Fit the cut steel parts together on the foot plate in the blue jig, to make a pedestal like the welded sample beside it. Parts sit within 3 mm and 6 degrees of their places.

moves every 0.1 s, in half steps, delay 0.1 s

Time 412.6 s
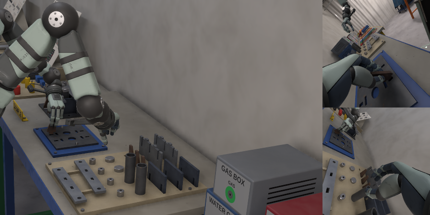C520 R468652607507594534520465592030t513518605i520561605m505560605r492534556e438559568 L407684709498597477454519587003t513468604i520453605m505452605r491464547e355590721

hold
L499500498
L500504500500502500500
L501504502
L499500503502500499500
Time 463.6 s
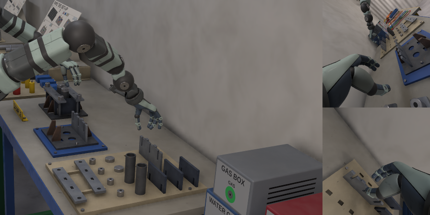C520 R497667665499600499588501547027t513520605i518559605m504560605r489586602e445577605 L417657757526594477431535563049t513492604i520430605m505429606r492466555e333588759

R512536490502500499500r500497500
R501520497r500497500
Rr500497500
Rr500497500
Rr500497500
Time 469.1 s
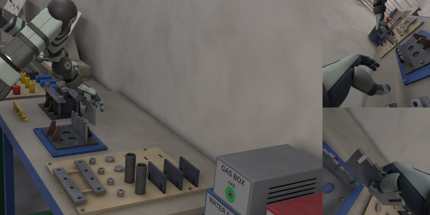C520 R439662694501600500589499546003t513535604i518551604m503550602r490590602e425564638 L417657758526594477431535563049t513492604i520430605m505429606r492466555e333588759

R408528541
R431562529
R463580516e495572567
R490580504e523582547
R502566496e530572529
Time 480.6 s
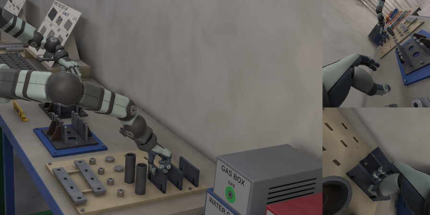C520 R508686619500600500589500546008t513528604i520548605m505549605r492534556e442602565 L417657757526594477431535563049t513492604i520430605m505429606r492466555e333588759

Ri500495500m500495500
Rt500503500i500499500m500500499
R497494499t501509498i499497498m500499498r500500499
R496478500500498500500t501515496i498495497m500497497r500500497
R490456504500496500500t501515495i498494496m499494497
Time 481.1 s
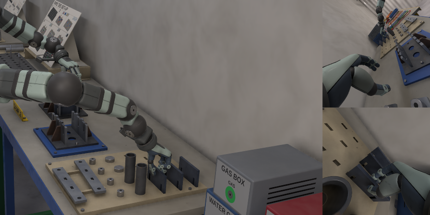C520 R508686619500600500589500546006t513526605i520544606m505545605r492534555e442602564 L418657757526594477431535563049t513492604i520430605m505429606r492466555e333588759

R474436519500488500500i498493497
R456426539499476498500i498492497r500500498
R435438558499464498500i499496499m500498499r500500498
R422450571498456501500r500500498
R417462578498452501500t500496502i501501501m501502502r500500504e504478514
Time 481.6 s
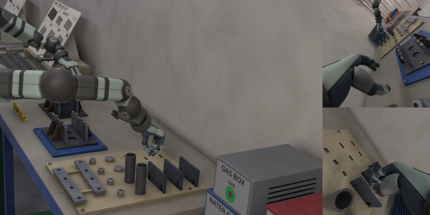C520 R499671627500600501579499561000t513535602i519541604m504541603r492534552e438599561 L417657757526594477431535563049t513492604i520430605m505429606r492466555e333588759

R415470582500450500500t500498502i501500501m501501502e509478522
R412476581500450500500t500499502m501500502e512476526
R412476581500450500500t500502501
R410474583501450502500t500503501
R434482560501464502500t500502500
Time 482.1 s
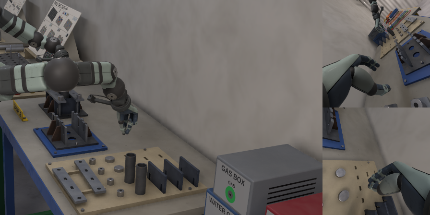C520 R477663649500600500544500590000t513533604i520542605m506542605r492534555e440592566 L418657757526594477431535563049t513492604i520430605m505429606r492466555e333588759

R471492525t501507498i499496499m499496499r500500499
Rt501508497m499496498r500500497
Rt500504498i499497499m499498499
R498498497500500500500t500503499i499498499
Rr500501498
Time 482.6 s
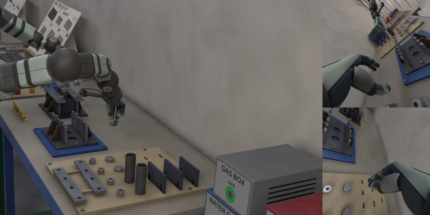C520 R469660657500600500529500596000t513535604i520541605m505541605r492534553e441588571 L417657757526594477431535563049t513492604i520430605m505429606r492466555e333588759

Rt501505499
R510500489500506500500t501503499i500502501m500501500r500500499
R525504472500516500500t501496500i501510502m501508501r500499502
R546506452500528500500t500488500i501516501m501515500r500499504
R566506432502538499500t500486500i501517500m500516500
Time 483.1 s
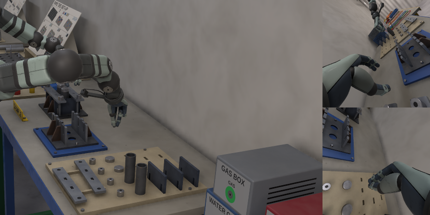C520 R471661655500600500534500594000t512534604i520542606m505543605r492534552e441589569 L417657758526594477431535563049t513492604i520430605m505429606r492466555e333588759

R579508419502546499500i500513499
R587510412500552500500
R590514410500554500500m500502500
R588522411500552500500
R579534419500546500500
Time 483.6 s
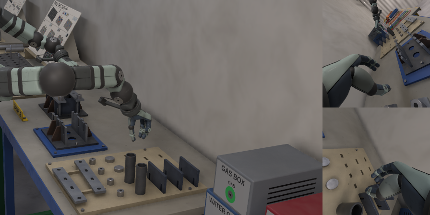C520 R493664634499600501570500571026t512520604i520559606m505559605r492534555e438596561 L417657757526594477431535563049t513492604i520430605m505429606r492466555e333588759

R564548433499540498500
R542552455499528498500
R519546481e513512513
R504530495500504500500e511514510
R497512499e506506506
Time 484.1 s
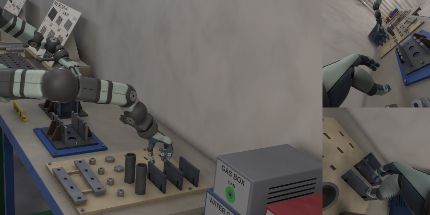C520 R508675619500600500588500547027t513520604i520559606m505559605r492534555e440600562 L418657757526594477431535563049t513492604i520430605m505429606r492466555e333588759

hold
hold
Rt500501500i500498500
R497506502t500504500i500494500m500496500
R495518503499498498500t500506500i500493500m500495500
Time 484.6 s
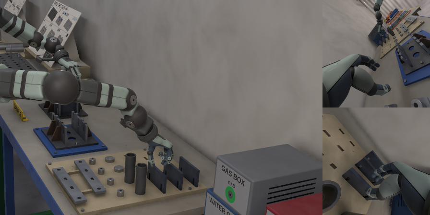C520 R508678618499600500589500546027t513520604i520559606m505559605r492534555e440601562 L417657757526594477431535563049t513492604i520430605m505429606r492466555e333588759

R497526502i500493499m500495500
R497526502t500504500i500493499m500495500
R496522500t500504500i500494500m500495500
R497516499t500504500m500495500
Rt500504500i500495500m500495500
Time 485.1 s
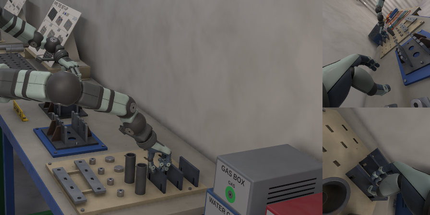C520 R508684619500600500588500547012t513526605i520549605m505552605r492534555e441602564 L418657757526594477431535563049t513492604i520430605m505429606r492466555e333588759

Rt500499500i500494500m500495500
R497498499t500499500m500495500
Ri500499499m500495500
Rt500505499i499496499m500499499
Rt501511497i499495498m500498498r500500499
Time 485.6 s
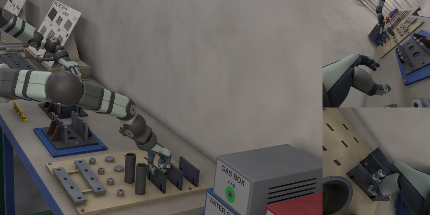C520 R508685619500600500588500547006t513526605i521545606m505545605r492534555e442602564 L417657757526594477431535563049t513492604i520430605m505429606r492466555e333588759

Rt501517494i498494497m500497497r500500497
Rt502517494i498492497m500495497
hold
Rt501514495i497490496m499494497r500500498
R497494499r500500498
